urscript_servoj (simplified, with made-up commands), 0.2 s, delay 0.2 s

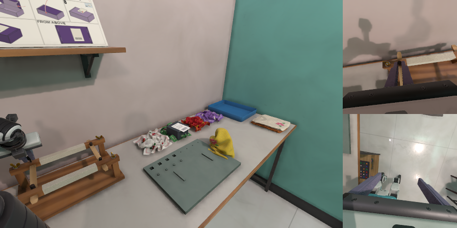R joints 135 32 -106 94 -53 97 -121, 416 -145 416, 0 0 -100, 0 -100 0, 128. L joints 101 134 -100 83 -123 59 46, 31 876 170, 2 61 -80, 100 -3 0, 13. Torso joints 393. Base. Head 49 24. Camera 131 69 617, 60 69 -41, 75 -66 0
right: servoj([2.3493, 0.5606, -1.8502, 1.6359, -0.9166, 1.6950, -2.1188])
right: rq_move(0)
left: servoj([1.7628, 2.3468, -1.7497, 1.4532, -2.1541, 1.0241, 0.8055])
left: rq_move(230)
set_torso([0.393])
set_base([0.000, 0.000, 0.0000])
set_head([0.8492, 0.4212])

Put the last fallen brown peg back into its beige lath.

left: servoj([1.7720, 2.3567, -1.7808, 1.4664, -2.1694, 1.0044, 0.8267])
left: rq_move(255)
